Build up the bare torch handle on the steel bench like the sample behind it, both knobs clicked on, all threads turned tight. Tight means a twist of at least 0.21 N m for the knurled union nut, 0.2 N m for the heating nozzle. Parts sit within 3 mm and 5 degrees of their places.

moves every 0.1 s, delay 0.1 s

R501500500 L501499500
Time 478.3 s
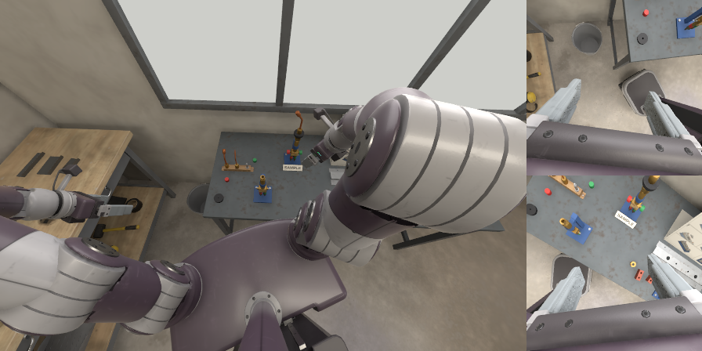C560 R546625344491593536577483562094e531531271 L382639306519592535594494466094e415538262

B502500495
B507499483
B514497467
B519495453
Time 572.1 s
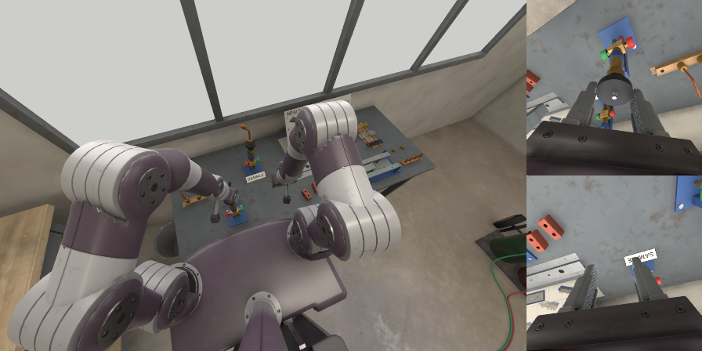C560 R519681346493595529402500479052e527560308 L467670325507596526404500527064e455552280

hold
hold
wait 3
L499499498
hold
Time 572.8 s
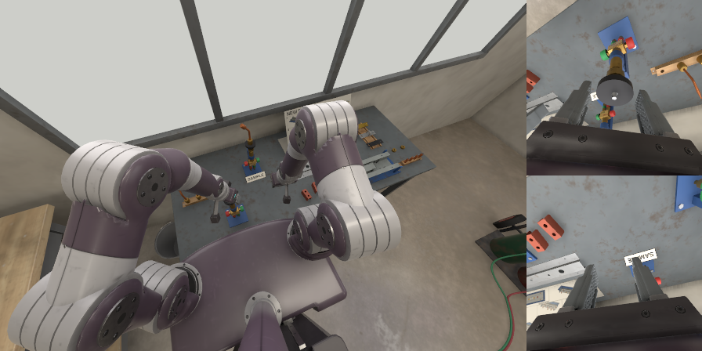C560 R519681346493595529402500479052e527560308 L467670325507596526404500527066e455552280

hold
L499486500500500500497
L496474502499499500500
L480480506497493500500
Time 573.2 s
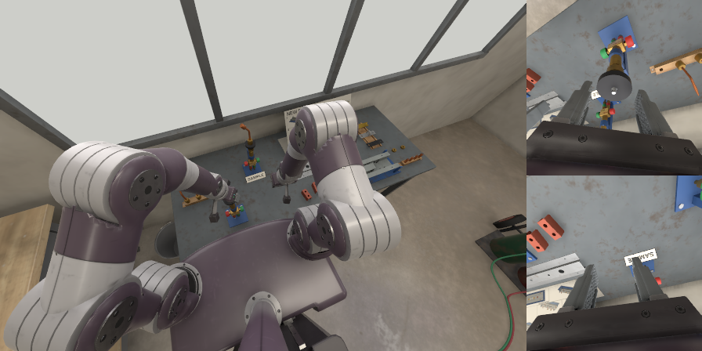C560 R519681346493595529402500479052e527560308 L465663326506597525403500525063e453549276

L463492511496487501500
L451503515495484501500
L445510517494482501500
L444515516493482501500
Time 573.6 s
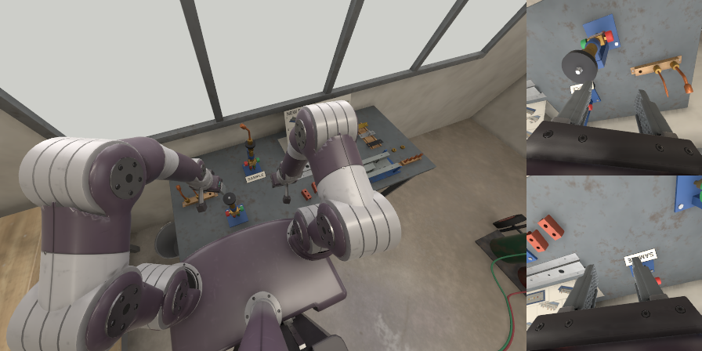C560 R519681346493595529402500479052e527560308 L447664332502598519400501504063e445550282

L445518515494484501500
L446521515494485501500
L448523514494486501500
L449526514495488500500
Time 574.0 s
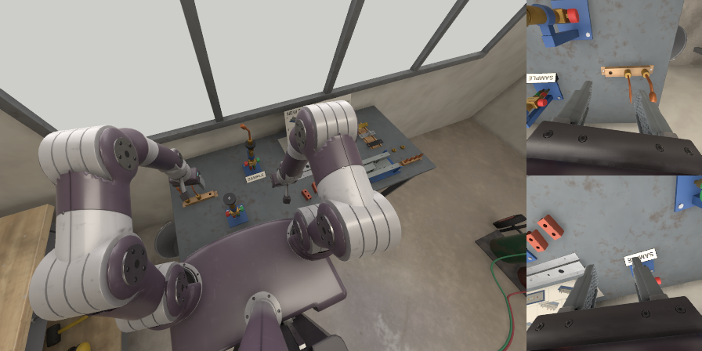C560 R519681346493595529402500479052e527560308 L423673339499600508402501481063e434560294

L451529514496489500500
L456532512496490500500
L461535510496492500500
L473536507498494500500
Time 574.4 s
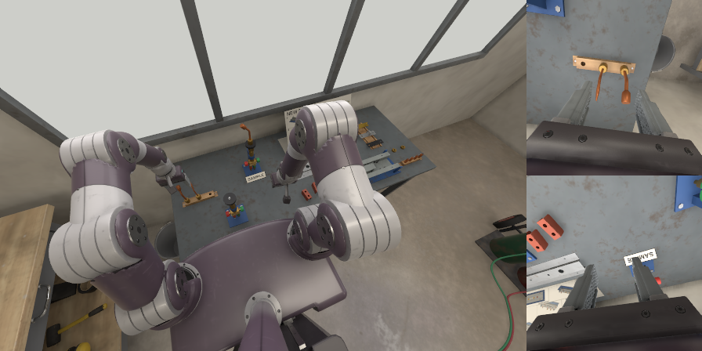C560 R519681346493595529402500479052e528560308 L404687344500600501406501467063e421576304

L484535504499497500500
L492532501
L498525499501499501500
L500514499
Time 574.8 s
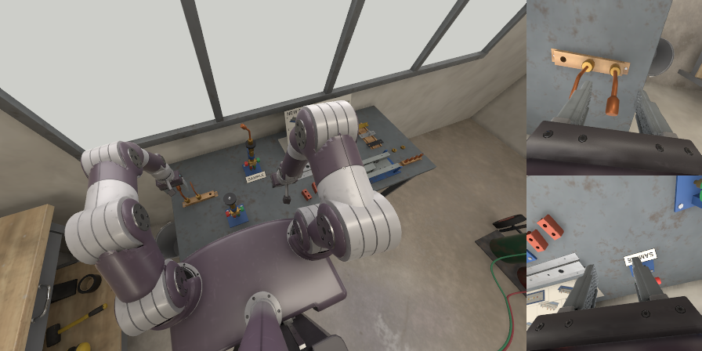C560 R519681346493595529402500479052e528560308 L400701345501600499407500464063e417588308

hold
L501500499
hold
hold
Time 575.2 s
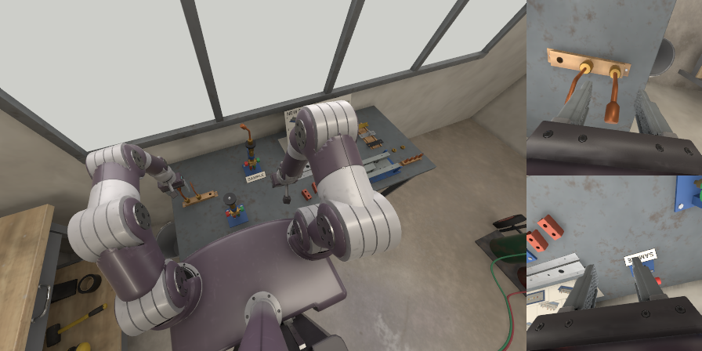C560 R519681346493595529402500479052e527560308 L400702346500600500407500464063e417589309

hold
L500507499500500500487
L500514499
L500517499
L499517500
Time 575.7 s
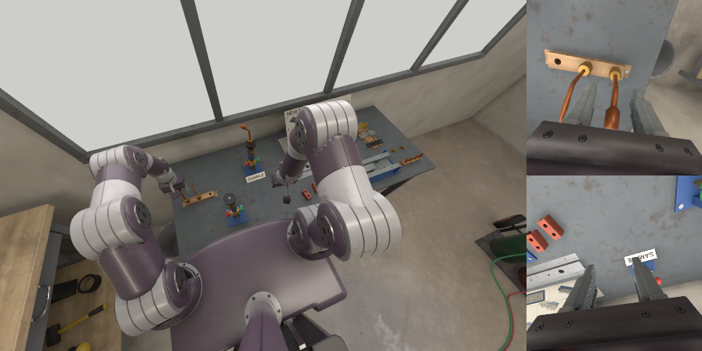C560 R519681346493595529402500479052e527560308 L399707346500600500407500464050e416593310

L500516500
L500513499
L500507499
hold
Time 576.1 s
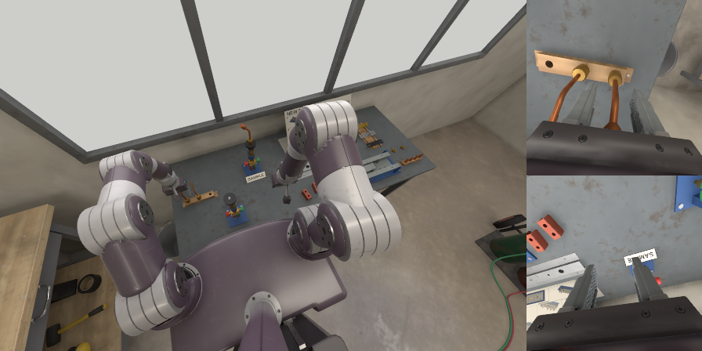C560 R519681346493595529402500479052e528560308 L399714346500600500407500464050e415599311

hold
hold
hold
hold
L501499499
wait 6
L501499499500500500460
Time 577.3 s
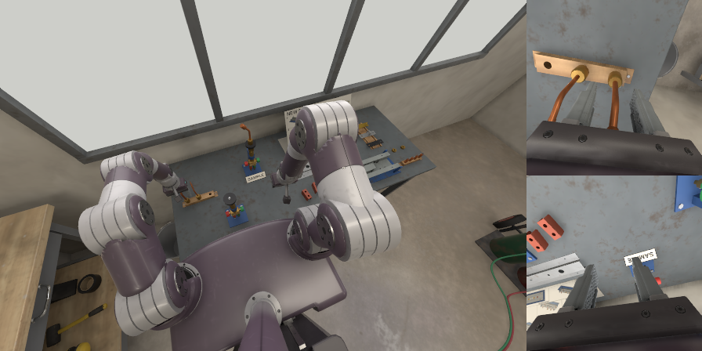C560 R519681346493595529402500479052e527560308 L399714346500600500407500464050e416599311

L501499499500500500460
L500499499500500500461
hold
hold
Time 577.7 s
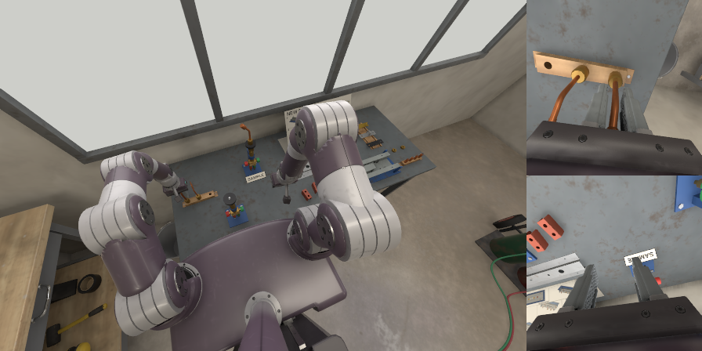C560 R519681346493595529402500479052e527560308 L399714346500600500407500464022e415599311

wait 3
L501487499
L502475499500499501500
L509468496500493500500
L518465493500485500500
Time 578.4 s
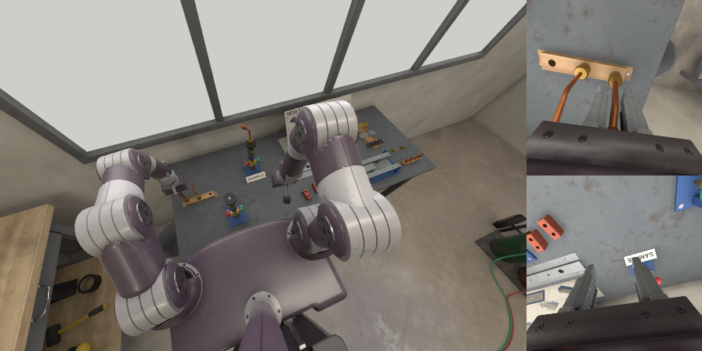C560 R519681346493595529402500479052e528560308 L400707345500600500408500462022e418590309

L528461490499478500500
L534457488499473500500
L537456486500471500500
L537456486500470500500
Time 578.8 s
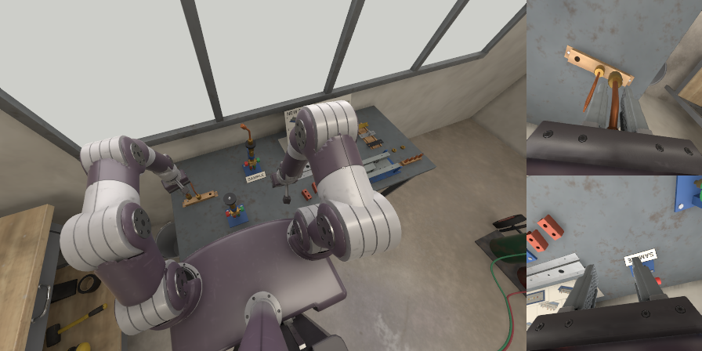C560 R519681346493595529402500479052e527560308 L415687341499600501430500428022e427572303

L537456486499471499500
L536456487499472499500
L536456487500472500500
L537456486500472500500
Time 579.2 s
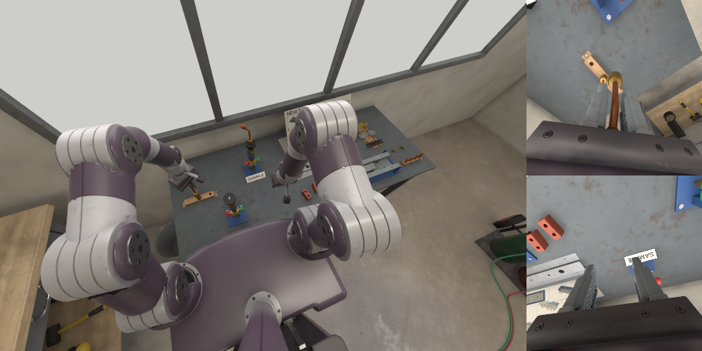C560 R519681346493595529402500479052e527560308 L429671336499600501462500407022e438556292

L538456486499472499500
L539459486499472499500
L542465485500470499500
L546472484500468500500
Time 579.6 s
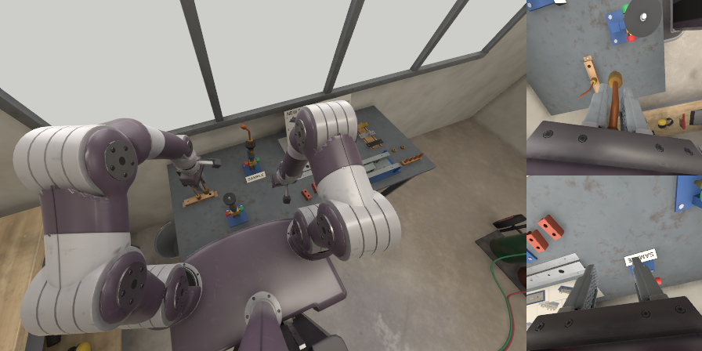C560 R519681346493595529402500479052e527560308 L448651329499600501511501401022e447545279

L545486483500469500500
L541499485500472499500
L526511490500482499500
L512517495500491499500
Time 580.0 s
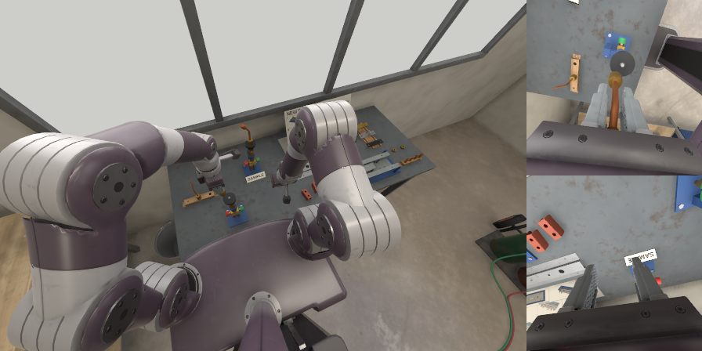C560 R519681346493595529402500479052e527560308 L464650323499600500547501412022e453544276

L504512498
hold
hold
hold
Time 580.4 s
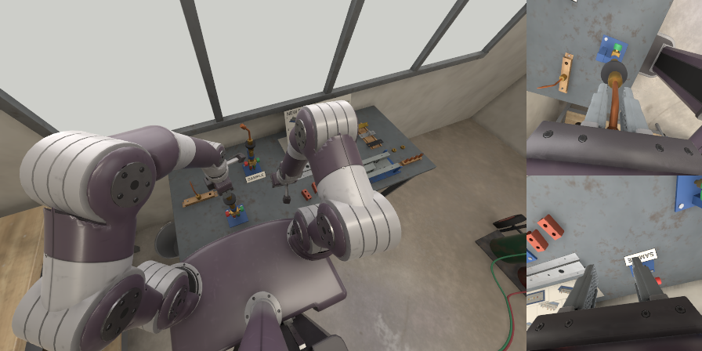C560 R519681346493595529402500479052e527560308 L466653323500600500550500413022e454545277

hold
hold
L499500500
L499502501
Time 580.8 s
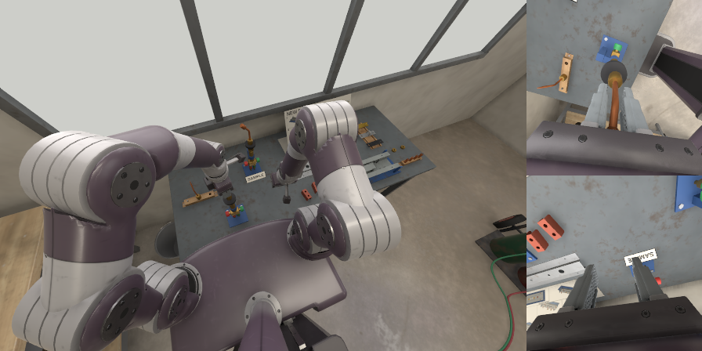C560 R519681346493595529402500479052e527560308 L465653323500600500550500413022e454545277

hold
L500500499
L500501498
L499501498
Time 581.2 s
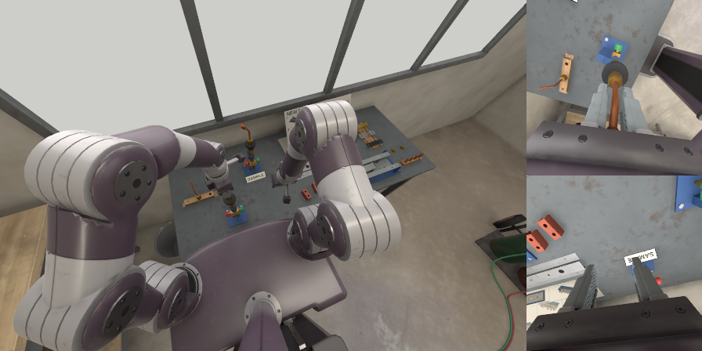C560 R519681346493595529402500479052e527560308 L466654323500600500550500413022e454546278

L499501499
L500502499
L500502499
L500499499
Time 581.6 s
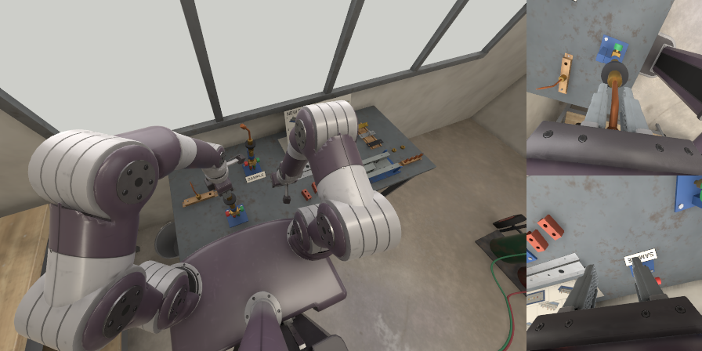C560 R519681346493595529402500479052e527560308 L465655323500600500550500413022e454546279

hold
hold
hold
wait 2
L500499501500525500500
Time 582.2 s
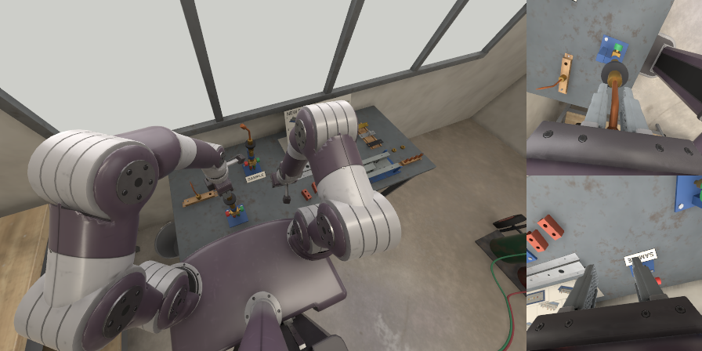C560 R519681346493595529402500479052e527560308 L465655323500600500550500413022e454546278

L500499502500549499500
L500499503500556499500
L501499503500557500500
L501499502500557500500
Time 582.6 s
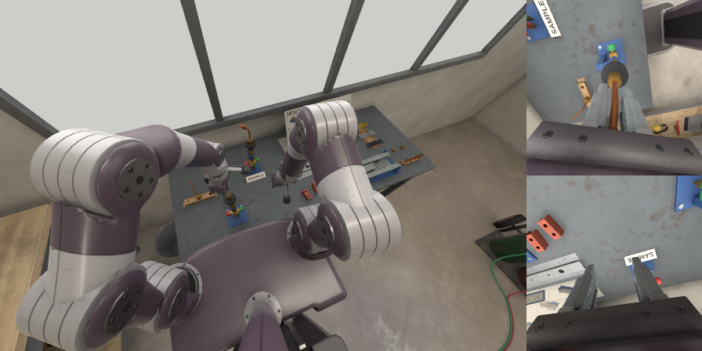C560 R519681346493595529402500479052e527560308 L465655324500600500472500404022e454547279

L502499502500557500500
L503499502500557500500
L503499501500557500500
L503499501500558500500
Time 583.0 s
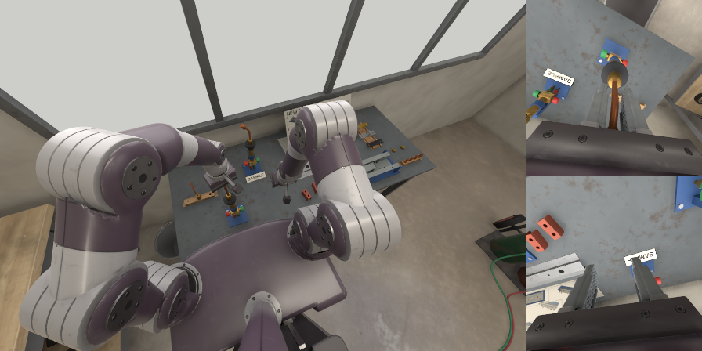C560 R519681346493595529402500479052e527560308 L466655325500600500408500460022e455547280

L504499500500558500500
L504499499500557500500
L503499498499558499500
L503499498499557499500
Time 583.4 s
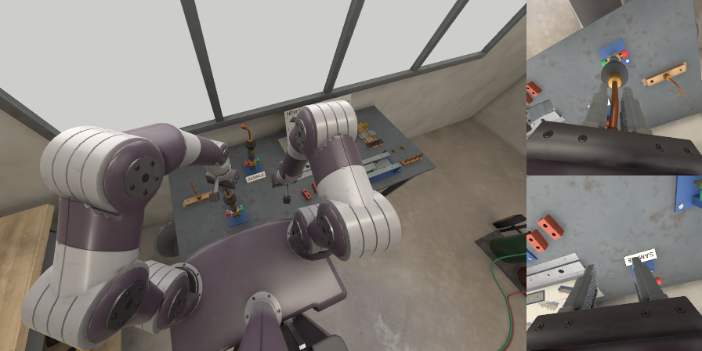C560 R519681346493595529402500479052e527560308 L468655325500600500411500545022e455547280

L503499497499558500500
L502499497500557500500
L501499497500557499500
L501499496499557500500
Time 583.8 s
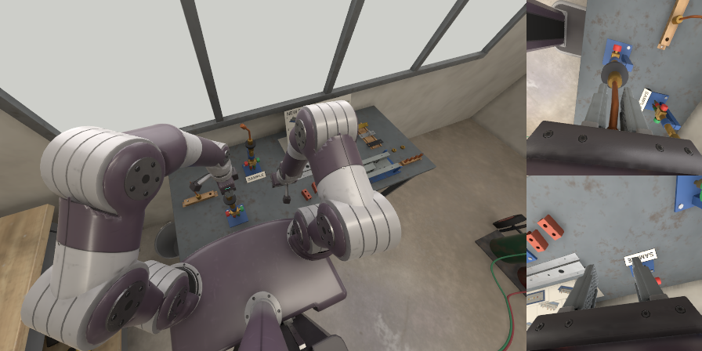C560 R519681346493595529402500479052e527560308 L468655324500600500479500598022e455546280

L500499496499557500500
L499499496499557500500
L499499497500557500500
L498499497499558500500
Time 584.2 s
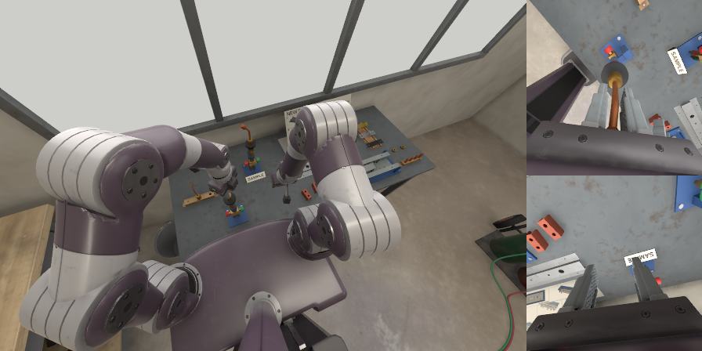C560 R519681346493595529402500479052e527560308 L468655323500600500562500579022e455546279

L498499497499558500500
L497499498499558500500
L497499499500553500500
L498498499500533500500
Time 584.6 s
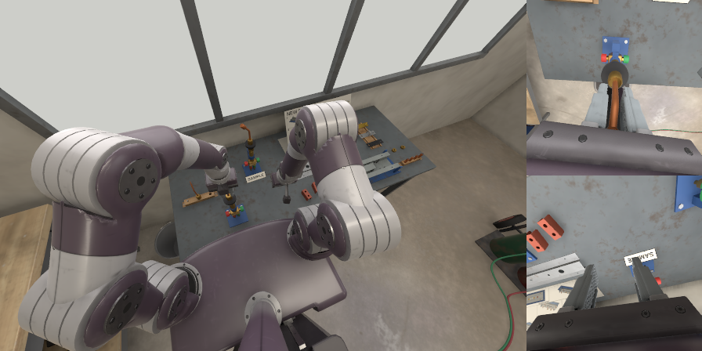C560 R519681346493595529402500479052e527560308 L467655322500600501600500505022e455546279

L499497499
hold
L500497499500500500500
hold
hold
L500499499
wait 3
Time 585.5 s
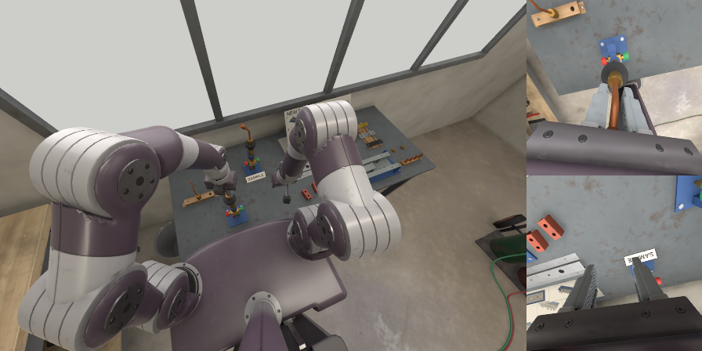C560 R519681346493595529402500479052e527560308 L467655322500600500600500495022e455546279

L500499499500500500540
L500499499500500500540
L500499498500500500540
L499500498500500500532
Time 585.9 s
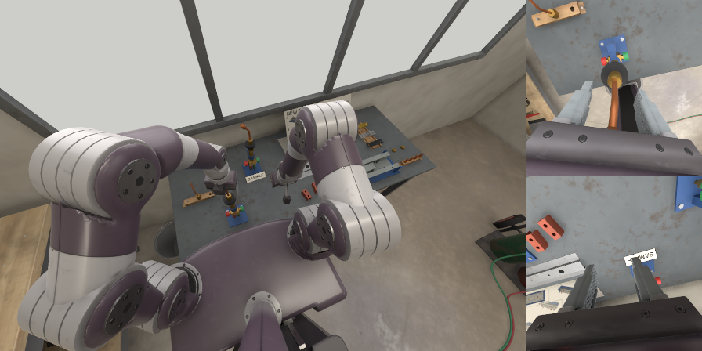C560 R519681346493595529402500479052e527560308 L467655322500600501600500495077e455546278

L499500499
hold
L500499499500491500500
L502498499500470500500
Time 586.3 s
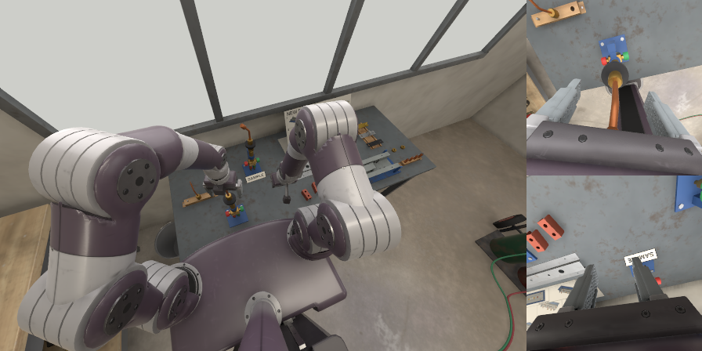C560 R519681346493595529402500479052e527560308 L467655322500600500600500500094e455546278

L503498500500453500500
L502499501500447500500
L502500501500445501500
L502501501500446501500
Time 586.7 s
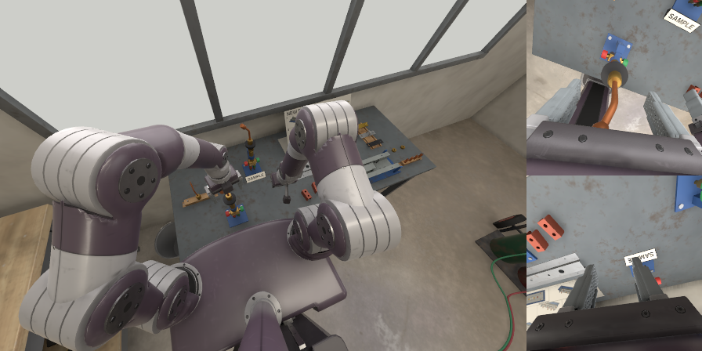C560 R519681346493595529402500479052e527560308 L468655323500600500571500570094e455546279

L501500501501446500500
L501499501501446500500
L500499501500446500500
L500500502500446500500
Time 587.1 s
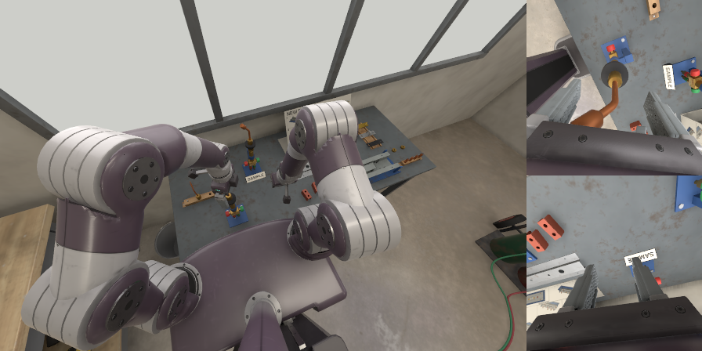C560 R519681346493595529402500479052e527560308 L468655324500600500496500600094e455546280

L499500502500445500500
L498499502500445500500
L498499501500446501500
L498500500500446501500
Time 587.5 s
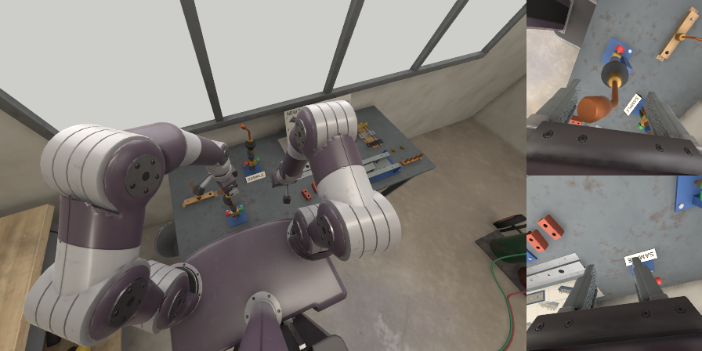C560 R519681346493595529402500479052e527560308 L468655325500600500417500556094e455546281

L497500500501446500500
L497499500501446500500
L497499499500446500500
L497499498500445500500
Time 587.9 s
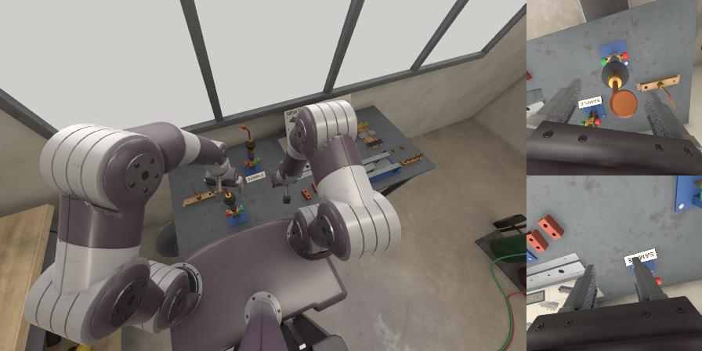C560 R519681346493595529402500479052e527560308 L467655325500600500401500486094e455546281

L497499498500445500500
L498499498500446500500
L498500497500446501500
L498500496501446501500
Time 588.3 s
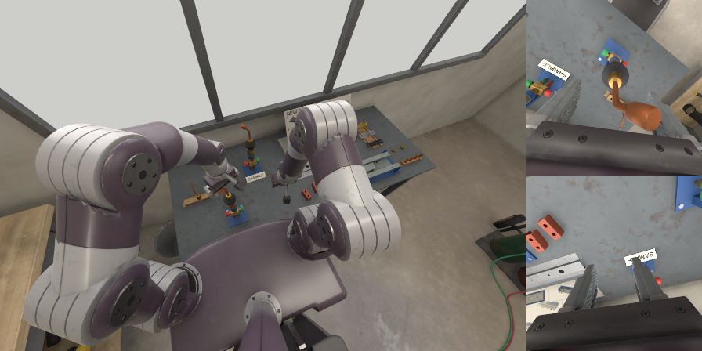C560 R519681346493595529402500479052e527560308 L466655325500600500444500417094e454546281

L499499496501446500500
L500499496500446500500
L500499496500445500500
L500500497500445500500
